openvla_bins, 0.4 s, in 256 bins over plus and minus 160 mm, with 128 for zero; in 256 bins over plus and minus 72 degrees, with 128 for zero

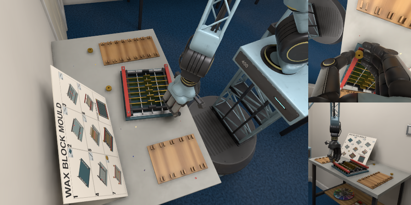R 100 12 866, -11 50 86, -85 40 -34, 21, tips 0 -25 176, 30 16 177, 0 20 178, -30 16 177. Camera 1610, 11 -50 -86

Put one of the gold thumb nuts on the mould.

128 128 128 118 170 200 11 128 127 129 128 128 128 128 128 128 128 128 128
